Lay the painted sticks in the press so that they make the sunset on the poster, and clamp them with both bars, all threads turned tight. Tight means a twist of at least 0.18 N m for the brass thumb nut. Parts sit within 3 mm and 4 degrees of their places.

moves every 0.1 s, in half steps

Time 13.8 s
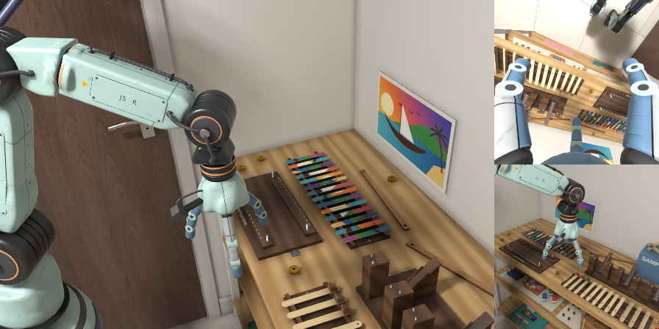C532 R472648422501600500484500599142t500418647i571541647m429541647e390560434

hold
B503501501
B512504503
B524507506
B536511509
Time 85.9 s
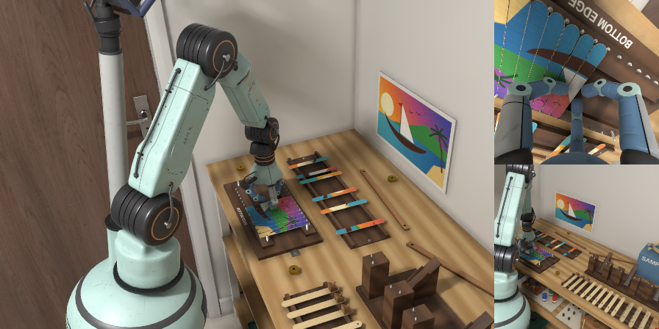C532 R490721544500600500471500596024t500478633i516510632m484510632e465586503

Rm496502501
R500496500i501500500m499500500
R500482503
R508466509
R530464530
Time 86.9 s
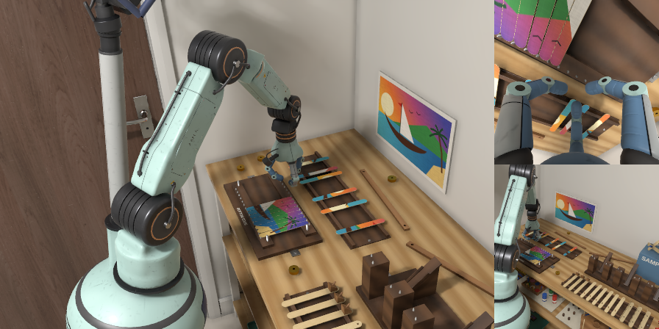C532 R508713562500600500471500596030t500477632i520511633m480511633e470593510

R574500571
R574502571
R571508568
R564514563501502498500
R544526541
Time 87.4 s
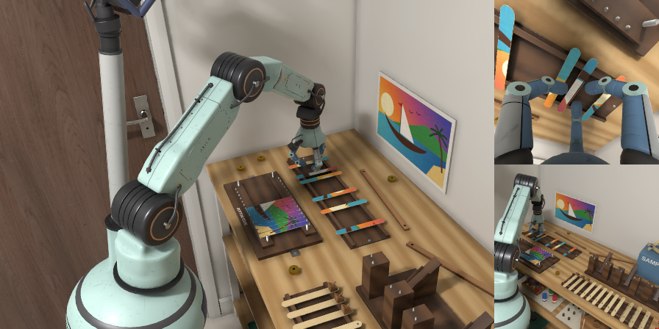C532 R528715581500600500473500596030t500477632i520511633m480511633e480612521

R520534519
R506522508
hold
R500500500
hold
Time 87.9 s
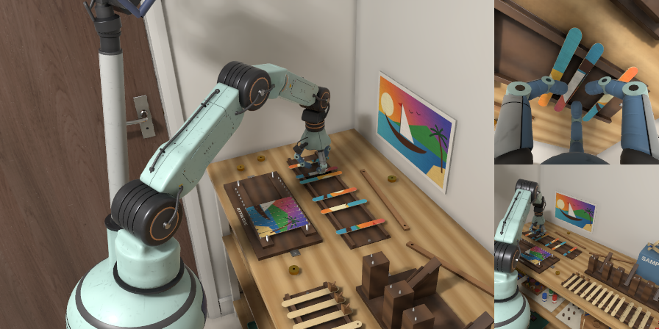C532 R530720583501600500473500596030t500477632i520511633m480511633e481617524

hold
R500510500
R499520502
R499522502
R500516500
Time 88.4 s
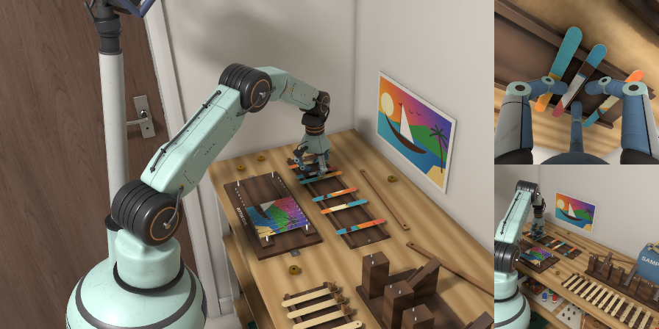C532 R530723584501600500473500596030t500477632i520511633m480511633e482618524

R500508500
hold
Rt500500501
Rt500505501i496498500m504498500
hold
Ri496498500m504498500
Rt500498500i496497500m504497500
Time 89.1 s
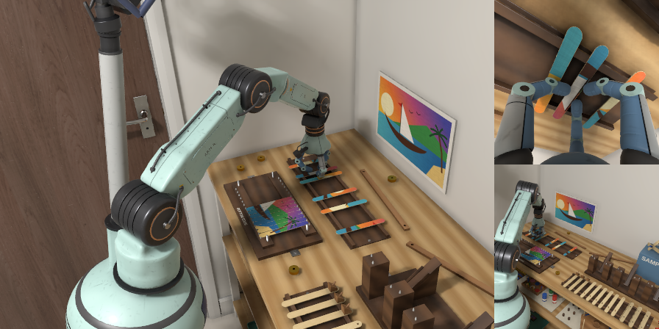C532 R530723583501600500473500596023t500481633i517510633m483510633e482619525

Rt500498500i496497500m504497500
Ri496497500m504497500
Ri496497500m504497500
Ri495497500m505497500
hold
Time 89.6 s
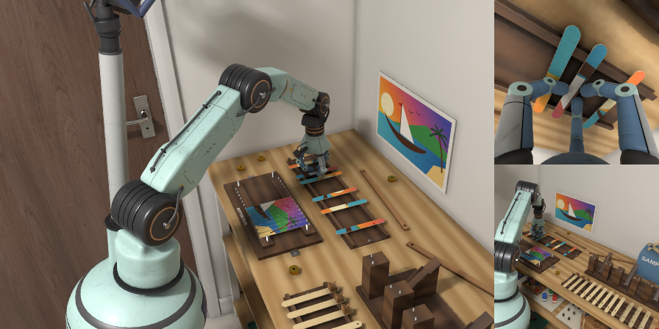C532 R530723584501600500473500596017t500479633i512507633m488507633e482619525

Ri495497499m505497499
Ri495496499m505496499
hold
Ri496496500m504496500
Rt500503499i499498499m501498499
Rt500505498i497497497m503497497
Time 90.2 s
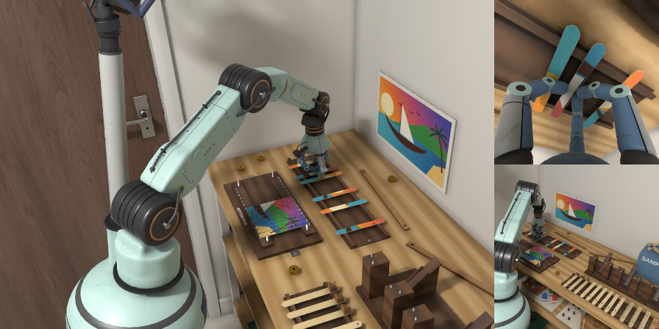C532 R530723584501600500473500596011t500478633i507506633m493506633e482619525

Rt500506497i496496495m504496495
Ri496496496m504496496
hold
Rt500505498
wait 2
R500486500
R495466496
R478452482
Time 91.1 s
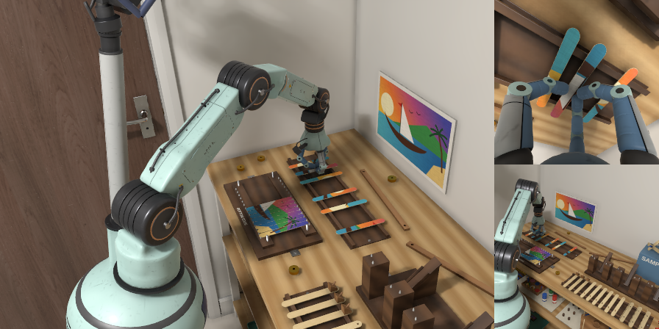C532 R529719583501600500473500596010t500478633i507506633m493505633e481617524

R456450462
R438466446
R426488436
R421500432499498502500
R421500432
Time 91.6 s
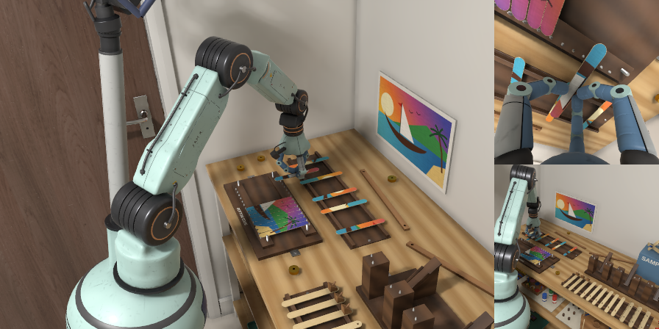C532 R511713567501600501472500596010t500478633i507506633m493505633e472597513

R420500434
R418500433
R422502434
R430508440
R453522459
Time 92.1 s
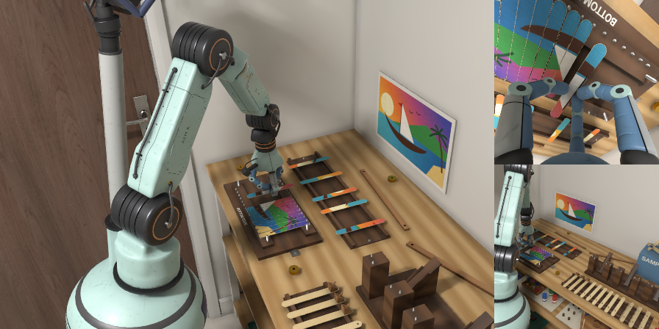C532 R490715550501600501472499596010t500478633i507506633m493505633e463585503

R477530481
R492524494
R498508499
hold
hold
hold
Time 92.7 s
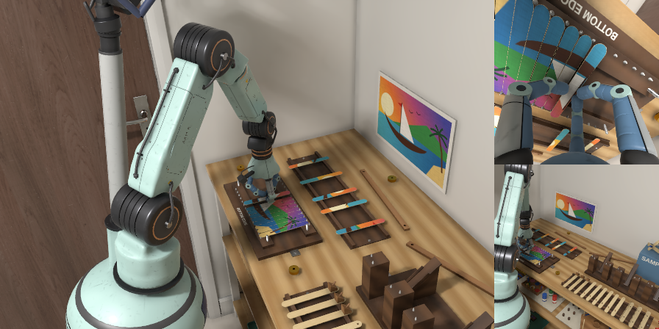C532 R488718549501600500472500596010t500478633i507506633m493505633e463586504

R500504500500498500500
R499508502500496500500
R499510502
R502508501
R501506498t500504498i500499498m500499498
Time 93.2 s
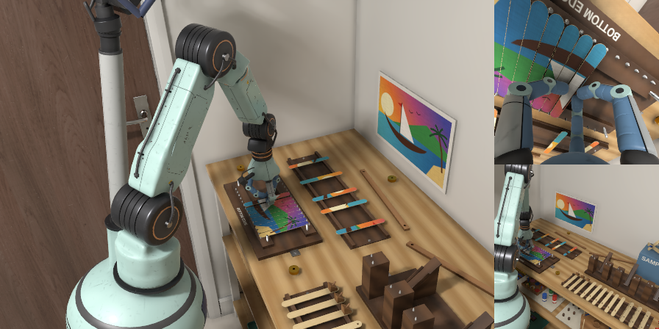C532 R488720549500600500470500595010t500478633i507506633m493505633e464587505

R500504500t500501499i508503500m493503500
Rt500499499i512505500m488506500
R500500500i513506501m487506501
Rt500498500
Ri504502500m496502500
